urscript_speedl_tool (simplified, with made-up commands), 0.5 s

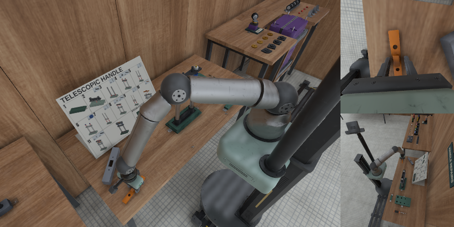R -170 933 380, 0 100 0, -84 0 54, 36. Base. Camera 1633, 0 74 67, 100 0 0

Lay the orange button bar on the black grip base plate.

speedl(in_tool([0.000, 0.000, 0.003, 0.00, 0.00, 0.00]), a=5)
rq_move(254)
set_base([0.000, 0.000, 0.000])
